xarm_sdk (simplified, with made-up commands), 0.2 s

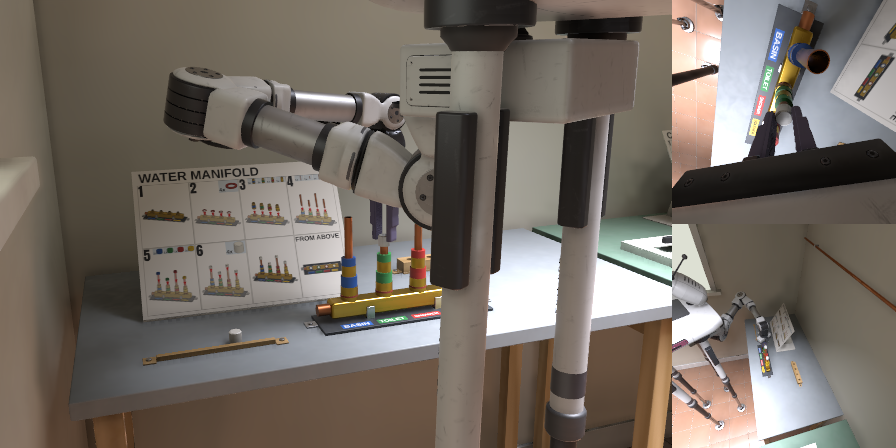R 498 -216 982, 0 0 -100, 100 3 0, 21. Base. Camera -209 717 1292, 64 -73 -24, -75 -66 -2
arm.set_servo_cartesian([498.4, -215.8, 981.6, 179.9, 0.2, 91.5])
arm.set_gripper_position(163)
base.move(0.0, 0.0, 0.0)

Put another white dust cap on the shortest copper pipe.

arm.set_servo_cartesian([498.3, -215.7, 975.1, 179.9, 0.2, 91.5])
arm.set_gripper_position(2)
base.move(0.1, -0.1, 0.0)
